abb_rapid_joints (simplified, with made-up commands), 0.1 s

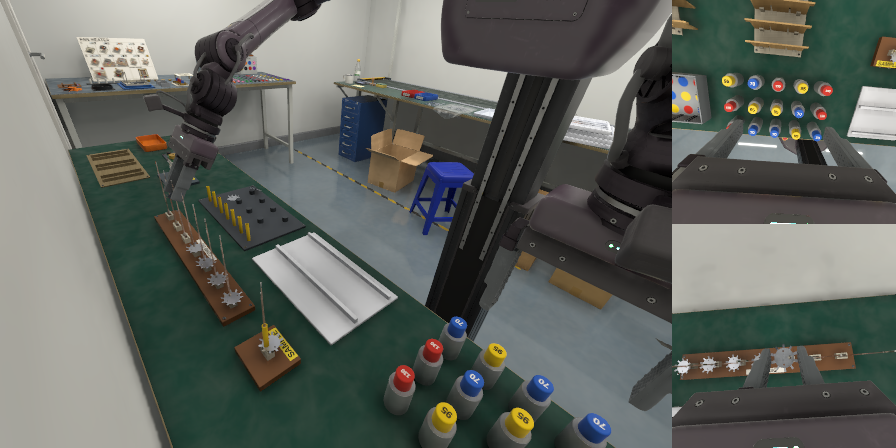R joints 44 71 -71 95 -33 -22 -83, 547 -386 134, 53 0 -85, 0 -100 0, 35. L joints 100 56 -116 116 -72 -3 149, 406 239 216, 0 0 -100, 0 -100 0, 110. Torso joints 874. Base. Camera 673 229 430, -57 -61 -54, -75 65 6
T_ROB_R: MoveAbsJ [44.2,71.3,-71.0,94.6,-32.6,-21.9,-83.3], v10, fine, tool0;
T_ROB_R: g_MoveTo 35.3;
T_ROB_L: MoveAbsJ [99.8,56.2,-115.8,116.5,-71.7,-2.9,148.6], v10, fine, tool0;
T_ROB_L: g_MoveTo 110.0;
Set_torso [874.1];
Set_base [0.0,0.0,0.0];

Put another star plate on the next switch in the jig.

T_ROB_R: MoveAbsJ [42.0,68.5,-72.4,90.7,-28.3,-21.6,-85.7], v200, fine, tool0;
T_ROB_R: g_MoveTo 22.1;
